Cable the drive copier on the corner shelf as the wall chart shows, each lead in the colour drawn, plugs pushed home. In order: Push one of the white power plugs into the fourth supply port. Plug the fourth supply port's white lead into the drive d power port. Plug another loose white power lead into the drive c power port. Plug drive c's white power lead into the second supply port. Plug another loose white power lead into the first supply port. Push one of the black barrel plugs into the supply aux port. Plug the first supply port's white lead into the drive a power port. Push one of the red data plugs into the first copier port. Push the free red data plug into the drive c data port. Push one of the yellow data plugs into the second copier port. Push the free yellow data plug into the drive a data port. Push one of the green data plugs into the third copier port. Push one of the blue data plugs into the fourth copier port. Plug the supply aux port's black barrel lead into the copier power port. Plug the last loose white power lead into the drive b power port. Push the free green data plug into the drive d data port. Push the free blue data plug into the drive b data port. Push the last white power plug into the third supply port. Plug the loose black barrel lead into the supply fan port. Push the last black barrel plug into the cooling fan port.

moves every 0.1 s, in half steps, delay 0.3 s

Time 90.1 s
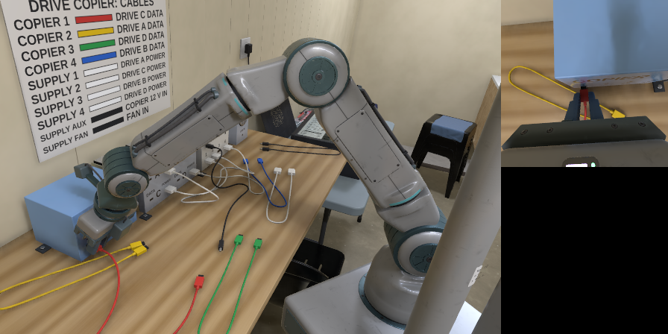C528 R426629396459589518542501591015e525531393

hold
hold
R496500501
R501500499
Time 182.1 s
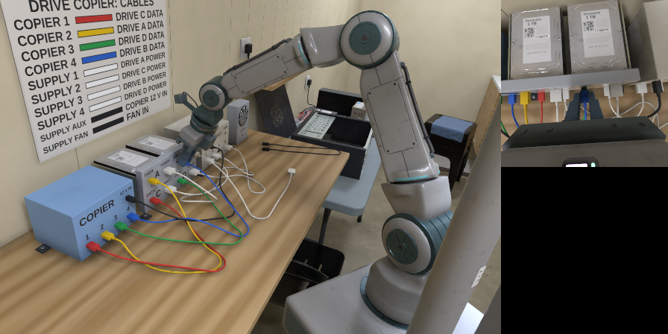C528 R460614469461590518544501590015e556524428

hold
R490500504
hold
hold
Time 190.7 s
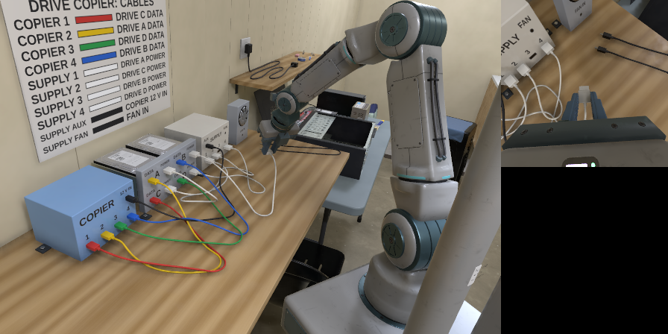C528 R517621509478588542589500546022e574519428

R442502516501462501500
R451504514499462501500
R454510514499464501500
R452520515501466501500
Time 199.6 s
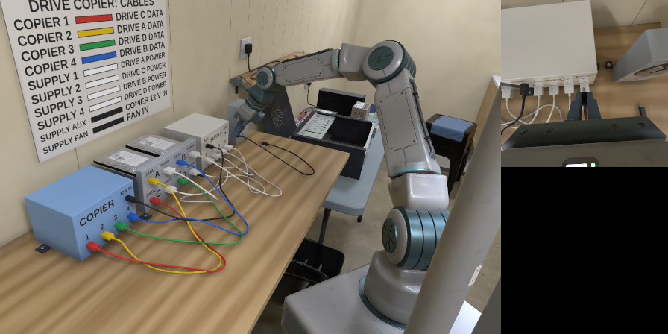C528 R493616527457588520543500590010e581541457

R490500506
R485500508
R482498510
R482500510
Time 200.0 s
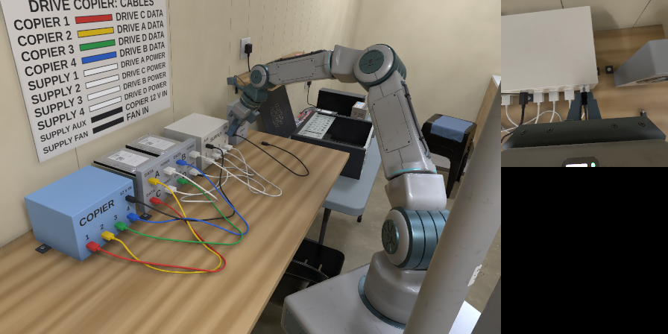C528 R489617529459589519544501590010e577543459

R481500512
hold
hold
R497500503
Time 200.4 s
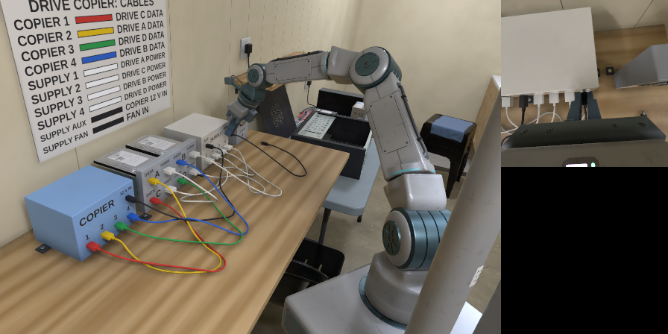C528 R487617529459589519544501590010e574546460

R504500499
hold
R504498499
hold
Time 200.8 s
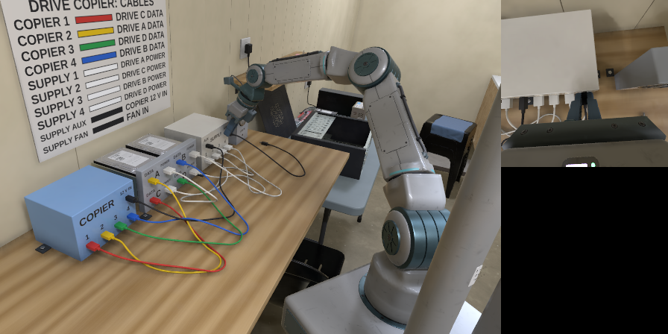C528 R487617529459589520544501590010e575545460

hold
R503498497500500500511
hold
hold
R500500500
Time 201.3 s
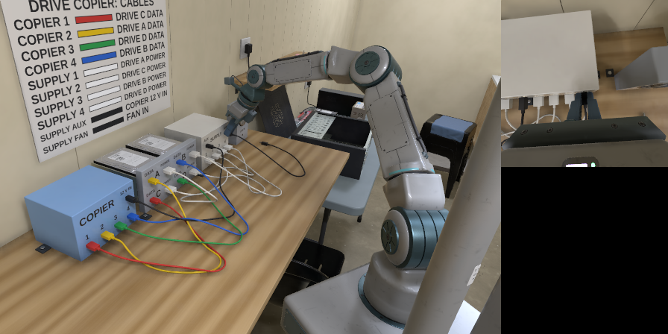C528 R487617529458589520544501590010e575544460

R504490499
R513472494
R530464500
R550474520
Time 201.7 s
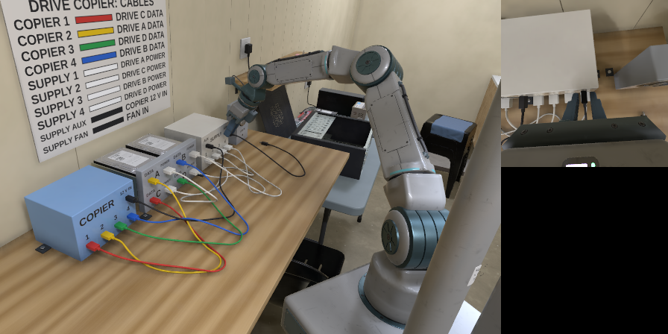C528 R488617529458589520544501590021e575544459

R563492541
R566512554
R566524559
R566530562
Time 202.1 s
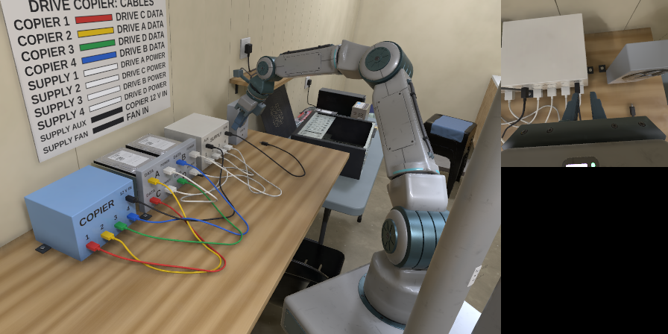C528 R497611533458589520544500590021e581542458

R566530562e532544530
R566534559
R555536550501500501500
R536538535
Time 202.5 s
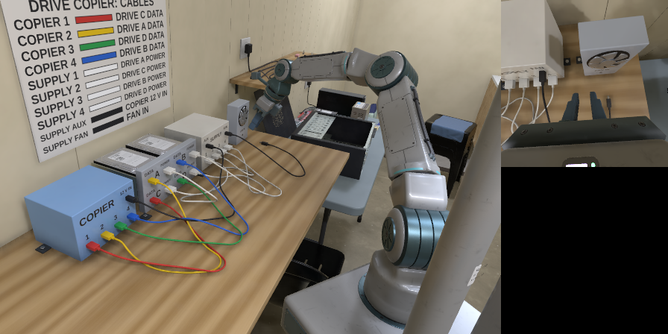C528 R510616545458589520544501590021e586547463

R519530518
hold
R501502501
hold
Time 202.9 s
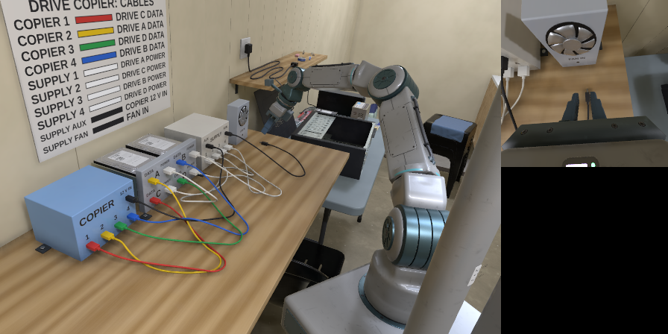C528 R520623554457588520544501590021e591556468

hold
hold
R500518500500502500500
R500536500500504500500
R500542500
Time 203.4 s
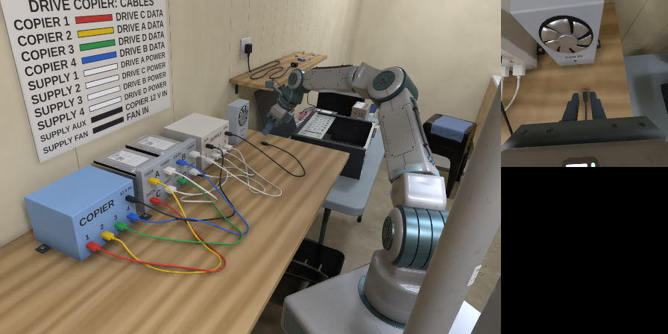C528 R520624555458588520544500590021e591557469

R500534500501502499500
R500530500
R500526500
R500516500
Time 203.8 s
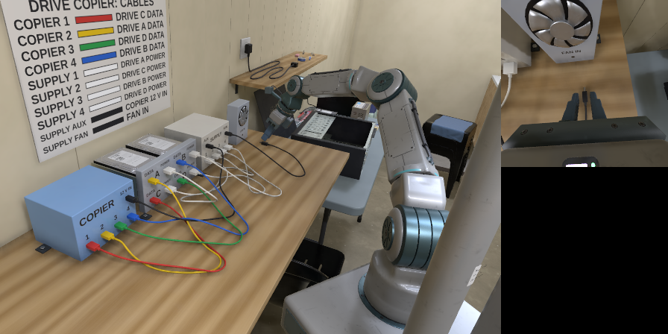C528 R520630555458588521546501589021e592559470

hold
hold
R500504500500500500479
hold
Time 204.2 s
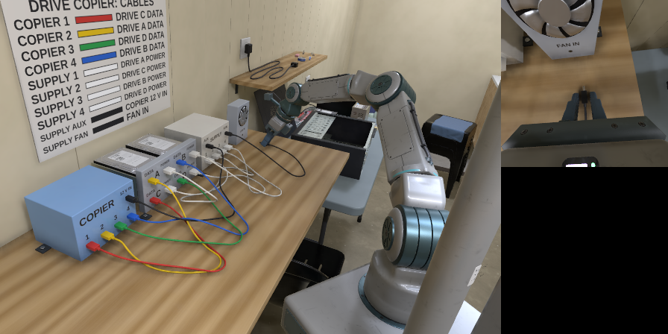C528 R520635555458588522546500589021e591560471

R501504501
hold
R501494501
R501474501
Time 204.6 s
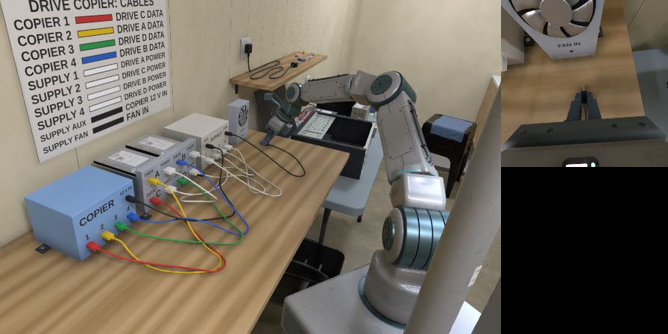C528 R520635555458588522546500589010e591560471

R497448500
R489430496500498500500
R470448500
R449492503499496499500
R446526505
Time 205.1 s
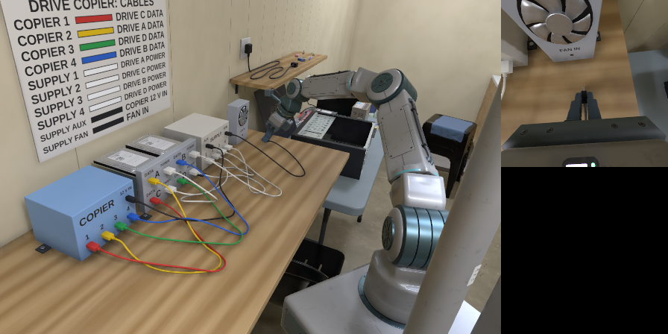C528 R520628555458588522546500589010e591557469

R460540509500498500500
R480530507
hold
R500502500
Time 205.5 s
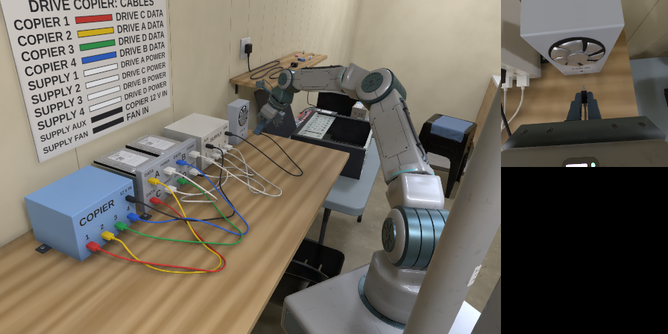C528 R511626555459589520544500590010e584560470

hold
hold
hold
R491500505499500499500
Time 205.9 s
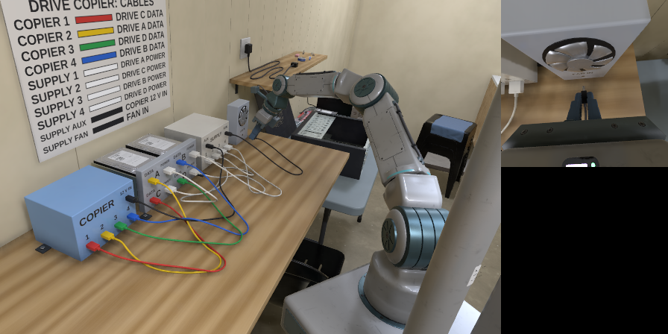C528 R509630556458589520544500590010e582563472

R482500510497500497500
R480502510
R483500507
R487500506
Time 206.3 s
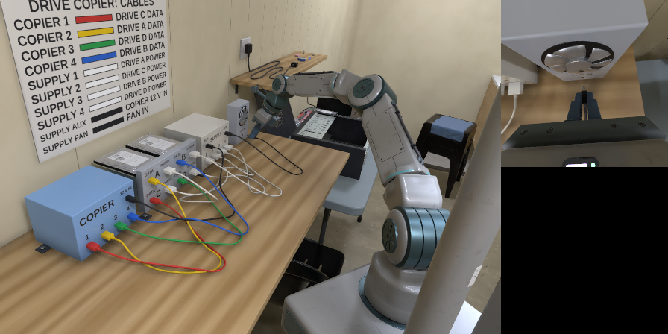C528 R508630557459589520544500590010e581563472

R487500506
R485500508
R484500509
R481500509
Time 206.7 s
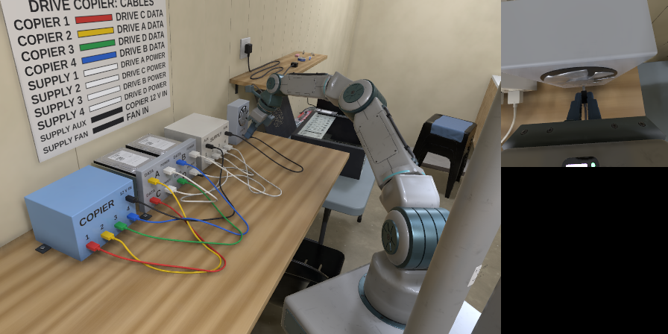C528 R504630558459589519544500590010e576567473

R481500512
R482500510
R487500506
R496500501
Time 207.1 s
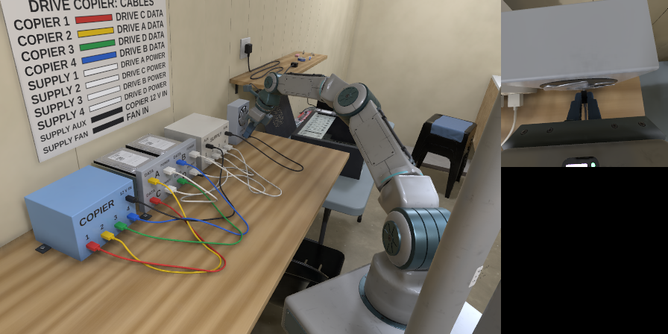C528 R503630559461590518543501590010e572570474

R501500499
R503500497
R504500499
hold
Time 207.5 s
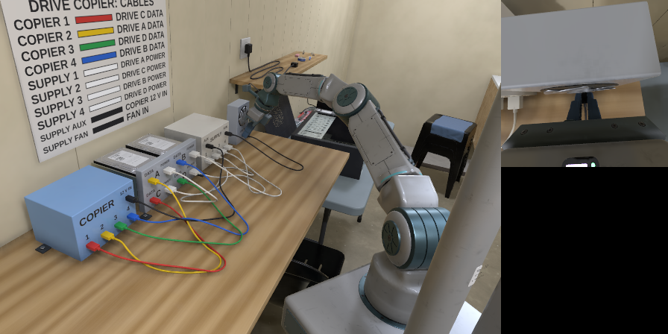C528 R502630559460590519544500590010e572570474

hold
R503500497499500499514
R504500499
hold
hold
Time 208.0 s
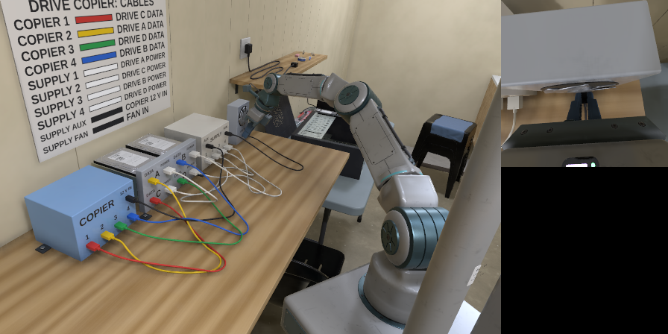C528 R502630559459589520544500590010e573569474

R504488496
R515468490
R535446482
R556434472e560442477
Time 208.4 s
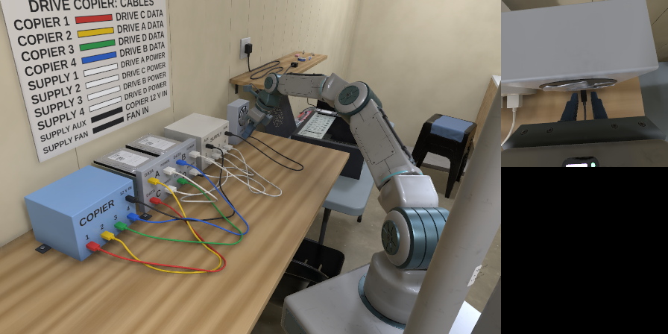C528 R503630559460590519544500590024e574568473

R572434466e574434469
R580440461
R585448457
R588458457
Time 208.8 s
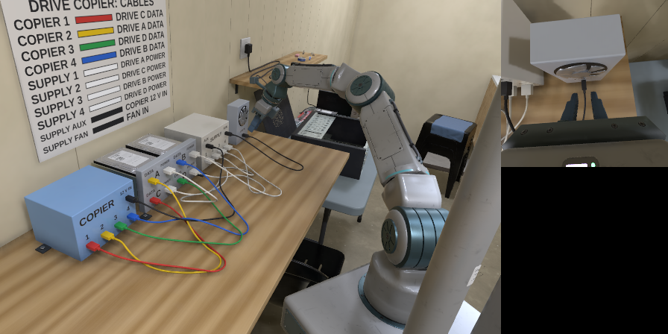C528 R512618555460590520544500590024e585556468

R580466461
R561474470
R537484481
hold
